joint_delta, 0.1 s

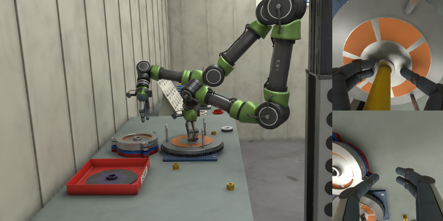R joints 3 37 66 43 -101 96, 679 -172 111, 0 4 -100, 0 -100 -4, 36, tips 0 -28 146, 12 26 147, -12 26 147. L joints -26 1 108 27 -83 134, 441 -3 46, 0 5 -100, 26 -96 -5, 49, tips 0 33 129, 12 -32 131, -12 -34 133. Torso joints 673. Base. Camera 301 1611 519, 15 -97 -20, -99 -14 -6

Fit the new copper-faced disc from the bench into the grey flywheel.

R500499502500499501501t500500500i500501500m500501500 L499514544495446527501t500501501i500501499m500503499 B500500500
